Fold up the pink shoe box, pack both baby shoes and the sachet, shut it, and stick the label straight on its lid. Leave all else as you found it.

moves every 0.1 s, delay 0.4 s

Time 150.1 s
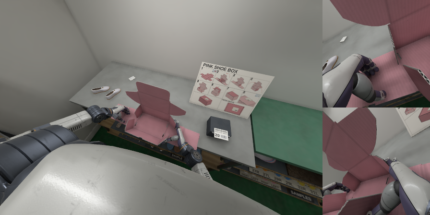C555 R507662320408515536536495593096t515464606i521630607m504630608r487631605l469626581e564635205 L438668347523597495470503405054t514490625i521419625m504423625r488418622l472416609e372589267 E521556

Rl496503493 L501492522495503489500t500497500m500507500r502499499e498463544
Rl496503494 L498497521496502490500m500505500
Rl496503494 L498497522496502490500t500499500r501500500e505507510
Rl496503493 L500498524495504487500e510536496
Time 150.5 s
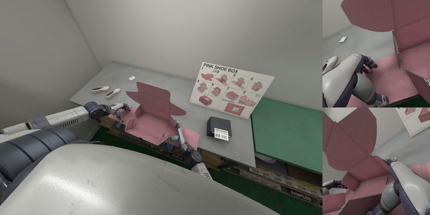C555 R507662319408515536536495593096t515464606i521630607m504630608r487631605l469626581e565635204 L439662349532594489468500405080t515500624i521408625m504403625r486407622l472407608e370577277 E521556

Rl496503493 L503501523495504486500e515549491
Ri501498501l496503493 L503508515497503489500e515543493
Rl496503493 L502515508498502495500e512528497
Rl496503494 L500518503e509519499
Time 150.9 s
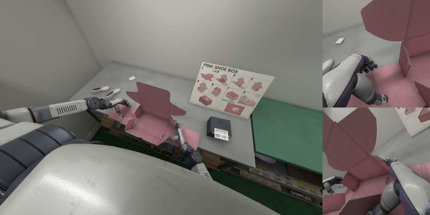C555 R507662319408515537536495593096t515464606i521630607m504630608r487631605l469626581e564635204 L439661356542589484465499406076t515499624i521408625m504407625r487407621l472406608e371574284 E521556

Rl496503493 L500517500e506513498
Rl496503493 L498514496500500500500e503507495
Ri500498501l496503493 L496509493e499502493
Rl496503493 L495506491e497498492
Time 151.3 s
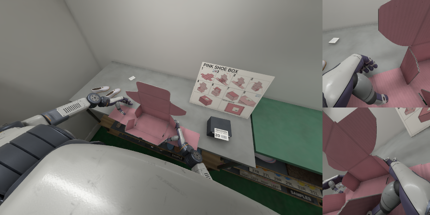C555 R507662319408515537536495593096t515464606i521630607m504630608r487631605l469626581e565635204 L440664361551583478461500408076t515499624i521408625m504408625r487407622l472406608e377591282 E521556

Rl495503494 L495505489e495496491
Rl495503494 L494505488r498505501e495494491
Rl495503494 L494504487
Rl495503493 L494504488r498507501
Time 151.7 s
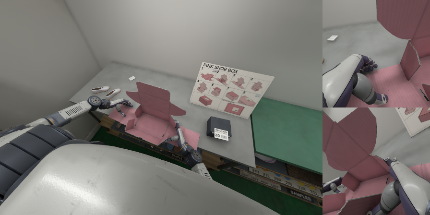C555 R507662319408515536536495593096t515464606i521630607m504630608r487631605l469626581e564635204 L439667359552583479461501408076t515499624i521408625m504408625r489403621l472406608e377592279 E521556

Rl495503493 L495504489r498509501
Rl495503493 L496505491r498511501
Rl495503493 L498504495r499512501
Ri500500501l495503493 L501502500r499513501
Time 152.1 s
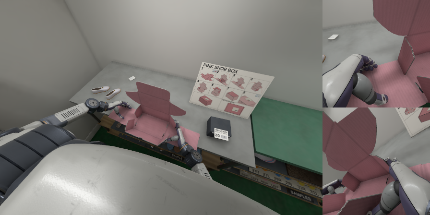C555 R507662319408515536536495593096t515464606i521629607m504630608r487631605l469626582e564635204 L437667354552583480461502408076t515499624i521408625m504408625r488401621l472406608e375591276 E521556

Rl495503493 L502497503r499513501
Rl495503493 L503489506r500513501
Rl495503493 L503482506
Ri500500499l495503493 L502477505
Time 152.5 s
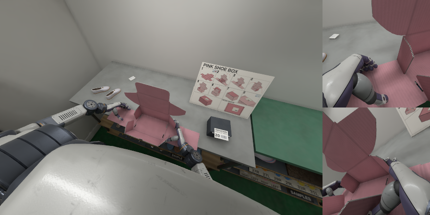C555 R507662319408515536536495593096t515464606i521629608m504630608r487631605l469626581e564635204 L436666353552583480461502408076t515499624i521408625m504408625r487403621l472406608e374590274 E521556

Rl495503493 L501480503
Ri500501499l495503493 L501488503r501504500
Rl495503493 Lr501495500
Rl495503493 Lr501492500
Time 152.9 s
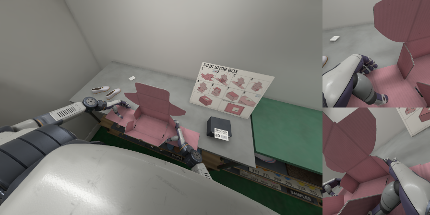C555 R507662319408515536536495593096t515464606i521629608m504630608r487631605l469626582e565635204 L437661354551583479461500408076t515499624i521408625m504408625r486411622l472406608e373587276 E521556

Rl495503493
Rl495503493 Lr500496499
Rl495503493
Rl495503493 L500501502
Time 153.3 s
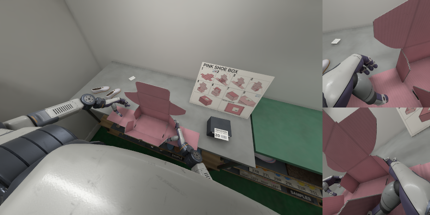C555 R507662319408515536536495593096t515464606i521630607m504630608r487631605l469626581e565635204 L438657354551583478461500408076t515499624i521408625m504408625r488411622l472406608e372582277 E521556

Rl495503493 L500501501
Rl495503493
Ri499499501l495503493
Rl495503493
Rl495503493
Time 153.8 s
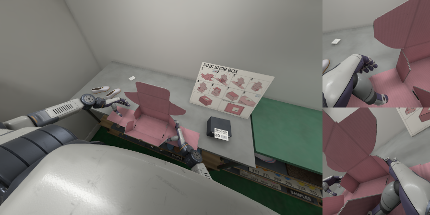C555 R507662319408515536536495593096t515464606i521630607m504630608r487631605l469626581e565635204 L437657354551583478461500408076t515499624i521408625m504408625r488407621l472406608e372582277 E521556

Rl495503493 L500501502t500502500i500497500m500498500r500498500l500498499
Rl495503493 L496501495499497495500
Rl495503493 L491500484498493490500i500498500e499511469
Ri501500500l495503493 L484501469496487483500e503522442
Rl495503493 L480500458496483477500e511529424
Rl495503493 L482504451495480472500
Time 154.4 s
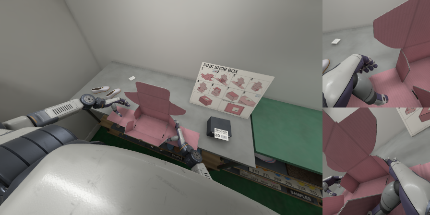C555 R507662319408515536536495593096t515464606i521630607m504630608r487631605l469626581e565635204 L437657354552583478461500408078t515500624i521407625m504407625r488406621l472406607e371582277 E521556

Rl495503493 L489509450495480471500
Rl495503493 L501512454495481472500e547540427
Rl495503493 L511513459496483474500e553536438
Rl495503493 L523509469498487480500e546527454
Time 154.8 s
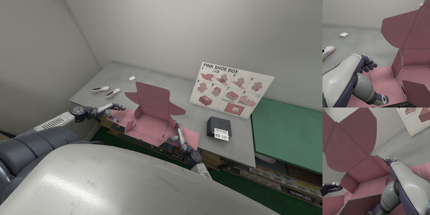C555 R507662319408515536536495593096t515464606i521630607m504630608r487631605l469626581e565635204 L432655341573567487479504402080t515501624i521406625m504406625r488405621l473407608e373589258 E521556

Rl495503493 L533506479499492486500e535517470
Rl495503494 L535500490500496491500
Rl495503494 L532497498500497494500
Ri499499500l495503493 L522494507500499496500
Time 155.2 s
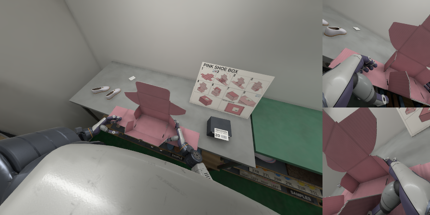C555 R507662319408515536536495593096t515464606i521630607m504630608r487631605l469626581e565635205 L435658323594534507507501400080t515501624i521406625m504406625r488405621l473407608e393606225 E521556

Rl495503493 L514491513
Rl495503493 L508490518
Rl494503493 L506491519500500499500
Rl494503493 L506493519
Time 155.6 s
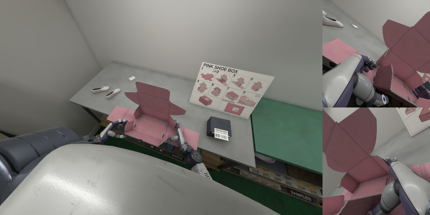C555 R507662319408515536536495593096t515464606i521630607m504630608r487631605l469626581e564635205 L447657320596524511511501401080t515501624i521406625m504406625r488405621l473407608e401609220 E521556

Ri500501500l494503493 L506495518
Rl494503493 L506496518e493502513
Rl494503494 L505497517e493502513
Ri501500500l494503494 L504499512t501498500
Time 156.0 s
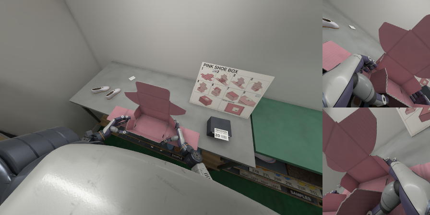C555 R507662319408515536536495593096t515464606i521629607m504630608r487631605l469626581e565635204 L450653326597522511511501401081t515501624i521406625m504406625r488405621l473407608e399610224 E521556

Rl494503493 L502500507
Rl494503493
Ri500499500l494503493
Rl494503494 Lt501498501
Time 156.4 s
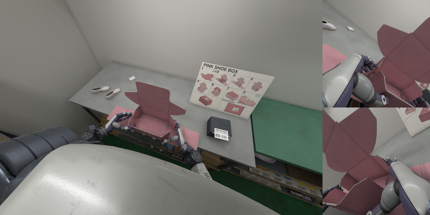C555 R507662319408515536536495593096t515464606i521630607m504630608r487631605l469626581e565635204 L452651331597522511511501401081t514502624i521406625m504406625r488405621l473407608e397611228 E521556

Rt505505507l495504493
Rt505508509 Lt501497501
Rt505508508
Rt505506505i500500501 Lt502498500
Rt506503503 Lt502498500
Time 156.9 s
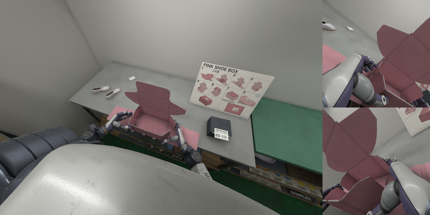C555 R507662319408515536536495593096t515464607i521630606m504630608r487631605l469626581e565635204 L452651332597523511511501401081t514502624i521406625m504406625r488405621l473407608e397611228 E521556

Rt507502501
Rt511499499
hold
hold
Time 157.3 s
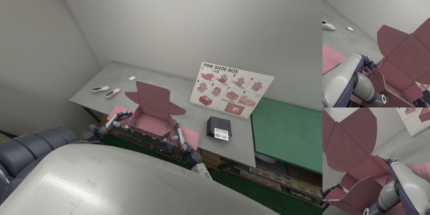C555 R507662319408515536536495593096t522473616i521630607m504630608r487631605l469627581e565635204 L452651332597523511511501401080t515501625i521406625m504406625r488405621l473407608e397611228 E521556

hold
L493501499t500498500i500501500m500501500r500506500l500503501
L485501497t500489501i500506501m500503501
L470502500t501477500i500512501m500507500
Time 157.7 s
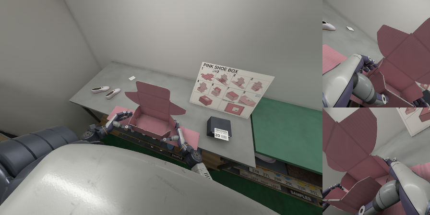C555 R507662319408515536536495593096t533475617i521630607m504630608r487631605l469627581e565635204 L452651332597523511511501401080t515500624i521406625m504406625r488405621l473407608e397611228 E521556

L461502506t502465496i500519500m500511499r500500501l499497499
L461501509t501473496i500515499m500510499r500499500
L469501509t499517500i500492499m500497500
L482501506t498528502
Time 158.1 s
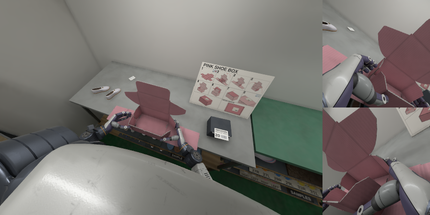C555 R507662319408515536536495593096t534474617i521630607m504630608r487631605l469627581e565635204 L448651330597523511511501401071t515495625i521409626m504408625r488410621l473411609e396610227 E521556

hold
hold
hold
hold
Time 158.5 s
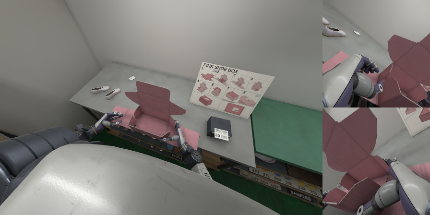C555 R507662319408515536536495593096t534474616i521630607m504630608r487631605l469627581e565635204 L435651332597523511511501401048t516479624i521418626m504414625r488410621l473409609e394609230 E521556

L493504502499506499500
L483508500499512498500
L469514496501516496500
L461519489502516495500
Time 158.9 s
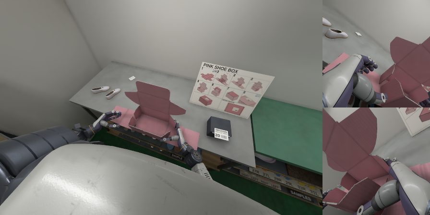C555 R507662319408515536536495593096t534474616i521630607m504630608r487631605l469627581e565635204 L434651333597523511511501401071t515496624i521410625m504410625r488410621l473409609e394609230 E521556

L462520483503507496500e505511516
L470520480504497497500e516514496
Rl495503495 L476525477505487497500e525517483
L477531477506482497500
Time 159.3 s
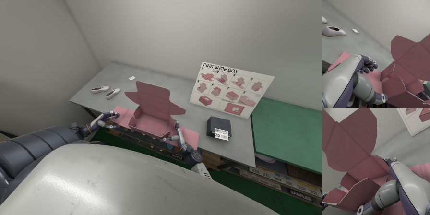C555 R507662319408515536536495593096t534473616i521630607m504630608r487631605l469627581e565635204 L428653331598520499499500400071t515496624i521410625m504410625r488410621l472409609e391609237 E521556

Rt499501500 L483535484506482497500e534523493
L491535493505484498500e533525504
Rt499503501 L500533504505486498500e529523513
Rt502504502 L506530511505488499500
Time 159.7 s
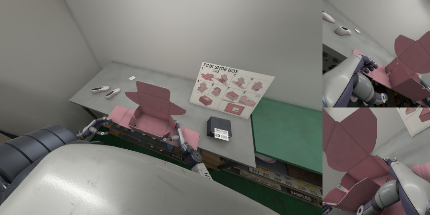C555 R507662319408515536536495593096t534473616i521630607m504630608r487631605l469627581e565635205 L414662322599515503502508400071t515496624i521410625m504410625r488410621l472409609e398616237 E521556

L511523518504491499500
L514516523504494500500
L514509523503497501500
L512504521503499501500
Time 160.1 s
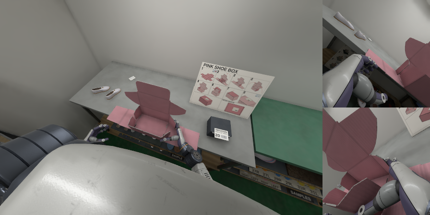C555 R507662319408515536536495593096t534473615i521630607m504630608r487631605l469627581e565635205 L410674320597511523522514403071t515496624i521410625m504410625r488410621l472409609e408623238 E521556

L507502513
L503502507
hold
hold
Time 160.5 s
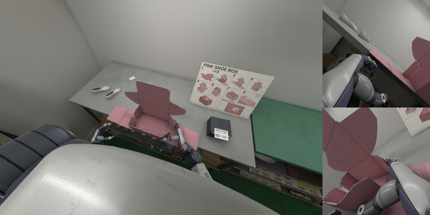C555 R507662319408515536535495593096t535474616i521630607m504630608r487631605l469627581e565635204 L415680328594508533531520407071t515496624i521410625m504410625r488410621l472409609e415629247 E521556

hold
L501493506501501502500
L502484510504503504500
L501475511508506508500
L499472508511508510500
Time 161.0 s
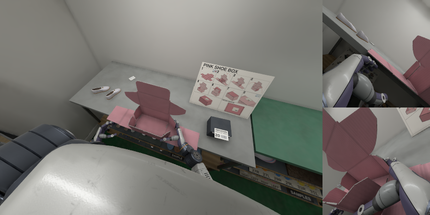C555 R507662319408515536535495593096t535474616i521630607m504630608r487631605l469627581e565635205 L417681330594508533531521407071t515496624i521410625m504410625r488410621l472409609e415629248 E521556

L498473506512509511500
L499477506512510511500e484492503
L500480507512511512500
L501483507512512511500
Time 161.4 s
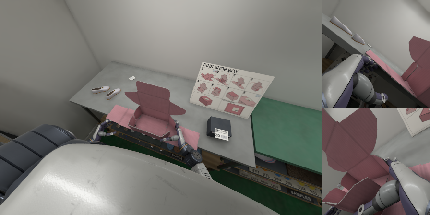C555 R507662319408515536535495593096t535474616i521630607m504630608r487631605l469627581e565635205 L417675332595511530526527407071t515496624i521410625m504410625r488410621l472409609e414628246 E521556

L503484508512512510500i501500500
L503485508512512509500
L504485508512512510500
L505485508512513509500
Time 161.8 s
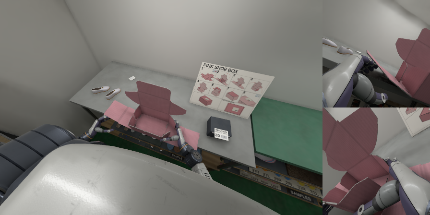C555 R507662319408515536535495593096t535474616i521630607m504630608r487631605l469627581e565635205 L417665333595524519506547412071t515496624i521410625m504410625r488410621l472409609e407625248 E521556

L506486508513513509500
L507486508513514508500
L507486508513514507500i500499500
Rt499499500 L508487507512514507500
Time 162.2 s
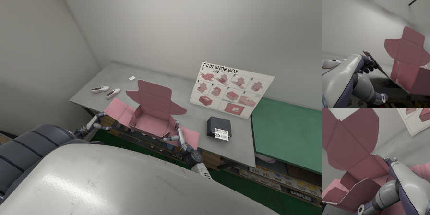C555 R507662319408515536535495593096t535474616i521631606m504630608r487631605l469627581e565635204 L418659335594534508485560422071t515496624i521411625m504410625r488410621l472409609e403623254 E521556

Rt501499499 L509487507512514506500i500498500
Rt504499498 L511488507512514506500
Rt504501499 L512487508513514506500
Rt504503501 L513487508513515506500
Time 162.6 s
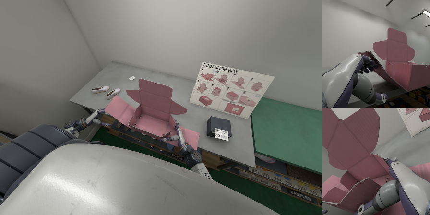C555 R507662319408515536535495593096t535474616i521631606m504630608r487631605l469627581e565635204 L420654337591542499467569436071t515496624i521411625m504410625r488410621l472409609e400622259 E521556

Rt504503501 L514488507513515505500i500498500
L515489506512514505500
L517489506512514505500e495494515
L518489506512515505500e491490516
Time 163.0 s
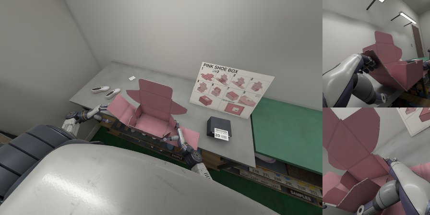C555 R507662319408515536536495593096t537472614i521631606m504630608r487631605l469627581e565635204 L423649338586550491451575456071t515496624i521411625m504410625r488410621l472409609e398620265 E521556

L519489506512516505500e488487517
L520490505512516505500e488486517
L519491505510514505500e489486515
L516493504508511504500e493489512
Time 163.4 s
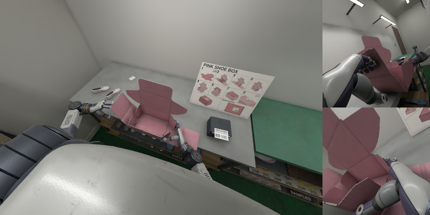C555 R507662319408515536536495593096t539472615i521631606m504630608r487631605l469627581e565635204 L430644340579560483438577483071t515496624i521410626m504410625r488410621l472409609e396617273 E521556

L510496503505506503500
hold
hold
hold
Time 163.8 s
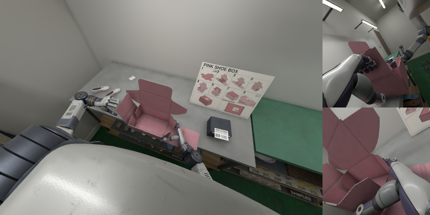C555 R507662319408516536536495593096t539473614i521631606m504630608r487631605l469627581e565635204 L436640340570568478432573508071t515496624i521410626m504410625r488410621l472409609e392612279 E521556

Rt501499499
Rt501498499
L501501503
hold
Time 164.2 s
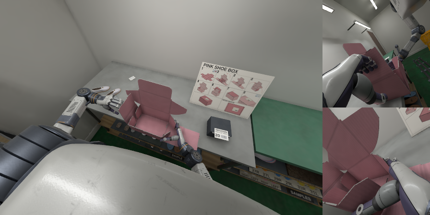C555 R507662319408515536536495593096t539473614i521631606m504630608r487631605l469627581e565635204 L438640340568570478431571512071t515496624i521410626m504410625r488410621l472409609e392611280 E521556

hold
Rt504502499
hold
hold
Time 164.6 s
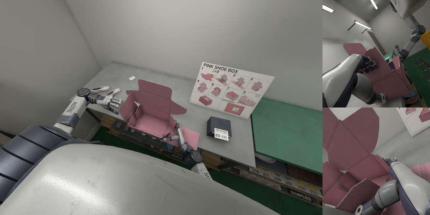C555 R507662319408515536536495593096t539470613i521631606m504630608r487631605l469627581e565635204 L438640341568570478431571512071t515496624i521410626m504410625r488410621l472409609e392612280 E521556

hold
L501505499495496499500
L502508495490490498500
L503513489483482498500
L503516486479477497500
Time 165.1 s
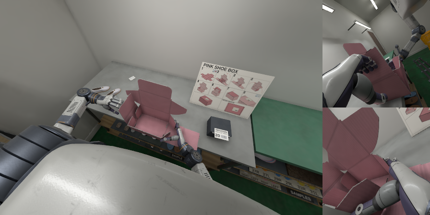C555 R507662319408515536536495593096t542471612i521631606m504630608r487631605l469627581e565635204 L438639341568570478431571512071t515496624i521410626m504410625r488410621l472409609e392612280 E521556

L504517484476474496500
L505515485475474496500i501500499
L506513485474474496500
L506513486473474495500i500501500e507499447
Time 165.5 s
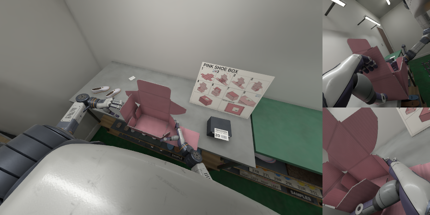C555 R507662319408515536536495593096t542471612i521631607m504630608r487631605l469627581e565635204 L439643336575563479434573484072t515496624i521409625m504410625r488410621l472409609e392614269 E521556

L507512487473474494500e508497449
L508510488473475493500
L509508490473476491500
L510507492473477490500
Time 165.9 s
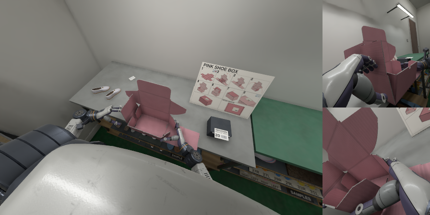C555 R507662319408515536536495593096t542471612i521631607m504630608r487631605l469627581e565635204 L441648330584553487451563440072t515496624i522409625m504410625r488410621l472409609e394616249 E521556

L512506494474477489500i500501500
L512505496474478489500
L512503498476479488500e507488472
L510502501480481488500e504489479
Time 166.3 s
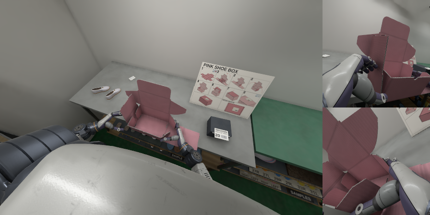C555 R507662319408515536536495593096t542471612i521631607m504630608r487631605l469627581e565635204 L444650326591542497478543412071t515496624i521410625m504410625r488410621l472409609e397614235 E521556

L509501505486486491500e502494489
L508502509491493494500
L506502514
L506502516499501499500
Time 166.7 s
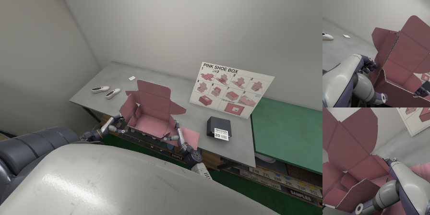C555 R507662319408515536536495593096t542471612i521631607m504630608r487631605l469627581e565635205 L448651325595529513510512401071t515496624i521410625m504410625r488410621l472409609e401611222 E521556

L505502517500502499500i500500501
L505503516
hold
L502502506t500498500
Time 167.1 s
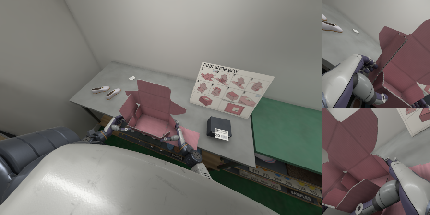C555 R507662319408515536536495593096t543471612i521631607m504630608r487631605l469627581e565635204 L451651329595523519519500402072t515497624i521410625m504410625r488410621l472409609e401611221 E521556

Lt500495501i500499500m500501501r500505500l500503501
Lt500491501i500502500m500502501
L501501503500501500500m500502500
Lt499494500
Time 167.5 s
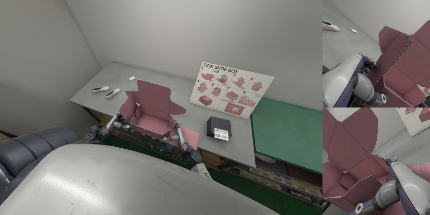C555 R507662319408515536536495593096t543472612i521631607m504630608r487631605l469627581e565635204 L452651332596522518518500402073t515498624i521410626m504410625r488410621l472409609e400612225 E521556

Li500502500
Li500503500m500501500
Rt485507507 Lt500495500r500501500l500500499
Lt500496500i500502500l500501499
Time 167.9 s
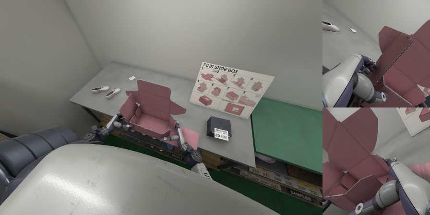C555 R507662319408515536536495593096t543472612i521631607m504630608r487631605l469627580e565635205 L453651332596522517517500402068t516494625i521411626m504412625r488414621l473413610e400612225 E521556

Rt487506506 Lt500497500i500501500l500500499
Rt494503502 Lt499498500i501500500l499498499
Lt499499500
Rt499500500 Li500499500m500499500l499497498
Ll499497498
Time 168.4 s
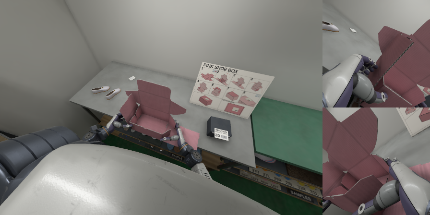C555 R507662319408515536536495593096t532477618i521631607m504630608r487631605l469627580e565635204 L453651332596522517517500401067t515494625i521411626m504413625r488415621l473416610e400612226 E521556

Lt500499500l499497498
Ll499496498
Ll499496498
Lt500500499l499496498
